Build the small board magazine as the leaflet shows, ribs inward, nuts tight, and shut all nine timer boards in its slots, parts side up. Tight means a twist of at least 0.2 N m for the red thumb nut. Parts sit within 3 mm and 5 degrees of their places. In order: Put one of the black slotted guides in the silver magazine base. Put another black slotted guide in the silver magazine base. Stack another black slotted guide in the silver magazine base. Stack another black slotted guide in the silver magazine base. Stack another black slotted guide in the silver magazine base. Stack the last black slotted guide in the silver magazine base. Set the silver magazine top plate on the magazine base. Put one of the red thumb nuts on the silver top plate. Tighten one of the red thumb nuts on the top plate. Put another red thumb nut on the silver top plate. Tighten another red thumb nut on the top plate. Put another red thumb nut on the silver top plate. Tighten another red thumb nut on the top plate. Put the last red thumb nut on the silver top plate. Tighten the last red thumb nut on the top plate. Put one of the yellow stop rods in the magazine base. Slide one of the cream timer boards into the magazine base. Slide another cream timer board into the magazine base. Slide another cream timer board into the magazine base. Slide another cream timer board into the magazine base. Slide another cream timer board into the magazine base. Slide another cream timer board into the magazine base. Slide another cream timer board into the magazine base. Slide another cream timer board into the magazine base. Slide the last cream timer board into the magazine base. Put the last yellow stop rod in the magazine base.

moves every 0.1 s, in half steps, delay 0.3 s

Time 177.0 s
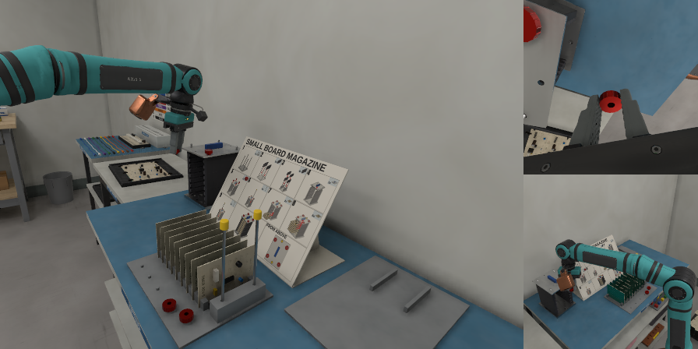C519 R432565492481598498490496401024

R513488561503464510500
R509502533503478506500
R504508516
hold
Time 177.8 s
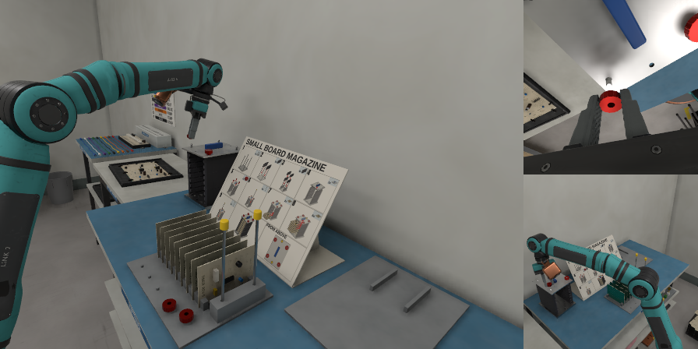C519 R437560515474596491534500406024

R502502498
R502508498
R502512498
R500512498
R500512498
R500512498
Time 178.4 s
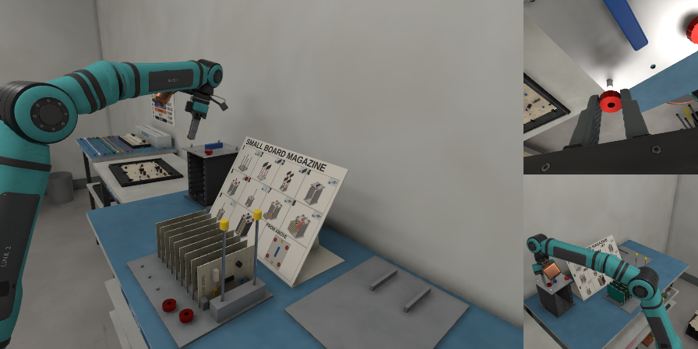C519 R437561515474596491534500406024

R500512498
R500512498
R499512496
R499512496
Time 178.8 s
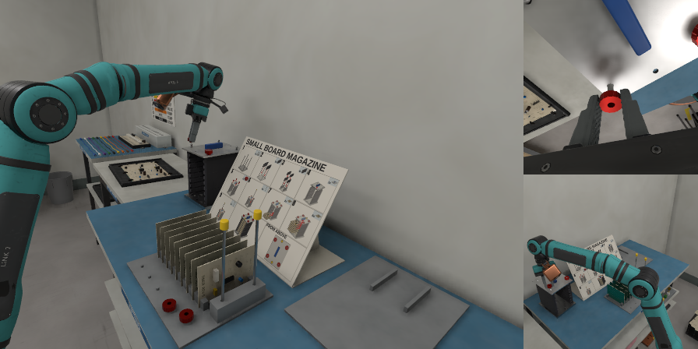C519 R437564515474596491534500406024

R500514498
R500508498
hold
hold
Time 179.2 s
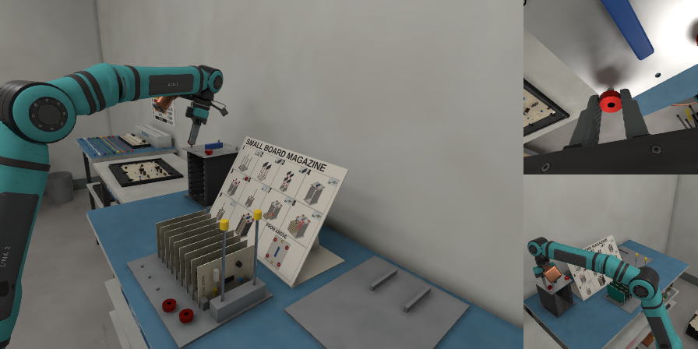C519 R437566515474596491534500406024

hold
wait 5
R500498498500500500514
R500498498500500500511
hold
